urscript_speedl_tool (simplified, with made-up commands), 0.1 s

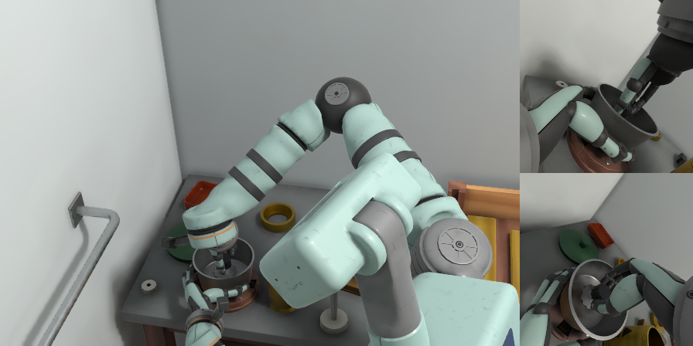R -118 999 1014, 0 100 0, 19 0 98, 30, tips 12 18 104, 18 61 106, 4 61 106. L -125 1026 999, 57 17 81, 82 0 -57, 81, tips 13 13 101, 18 -98 99, 3 -96 102. Base. Camera 1072, -3 62 79, 100 5 0

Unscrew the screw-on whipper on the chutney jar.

right: speedl(in_tool([0.000, 0.000, 0.000, 0.02, 0.02, 2.13]), a=5)
right: rq_move(159)
right: set_thumb([0.000, 0.000, 0.000])
right: set_index([0.000, 0.000, 0.000])
right: set_middle([0.000, 0.000, 0.000])
left: speedl(in_tool([0.000, 0.000, 0.000, 0.00, 0.00, 0.00]), a=5)
left: rq_move(0)
left: set_thumb([0.000, 0.000, 0.000])
left: set_index([0.000, 0.000, 0.000])
left: set_middle([0.000, 0.000, 0.000])
set_base([0.000, 0.000, 0.00])
